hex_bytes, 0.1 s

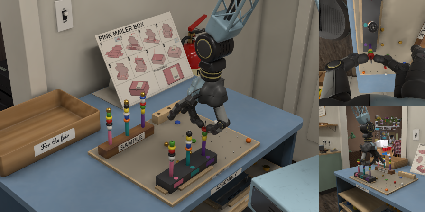R 146 775 1256, -4 100 4, -72 -6 69, 12, tips 0 -21 158, 30 110 168, 0 14 160, -30 110 168. Camera 919, 1 49 87, 100 -1 0

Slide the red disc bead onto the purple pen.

800800800800800800FFF800800800800800800800800800800800800
